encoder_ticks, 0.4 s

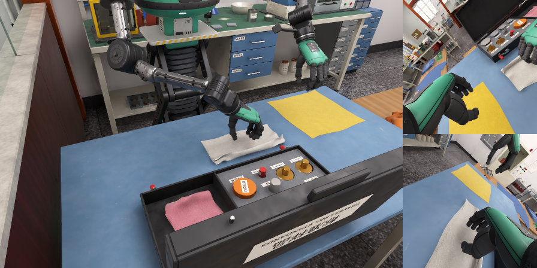R joints 37 11 -43 71 63 -71 -61, 470 28 32, 0 3 -100, 0 100 3, 38, tips 14 21 124, 21 73 125, 4 73 125, -13 74 122, -28 76 109. L joints 13 76 -29 126 39 -56 51, 431 285 145, 2 0 -100, -100 3 -2, 39, tips 14 -20 124, 21 -75 126, 4 -74 125, -12 -74 122, -28 -76 109. Torso joints 341. Base. Camera 1025 -368 546, -72 33 -61, 41 91 1
2473,2170,1561,2851,2766,1241,1359,38,14,21,124,21,73,125,4,73,125,-13,74,122,-28,76,109,2192,2911,1714,3480,2489,1410,2624,39,14,-20,124,21,-75,126,4,-74,125,-12,-74,122,-28,-76,109,341,0,0,2048

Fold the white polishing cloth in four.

2474,2165,1560,2836,2766,1248,1350,37,15,21,124,21,73,125,4,73,125,-13,74,122,-28,75,109,2192,2911,1714,3480,2489,1410,2623,40,15,-19,124,21,-75,126,4,-73,125,-12,-74,122,-28,-76,109,341,0,0,2048
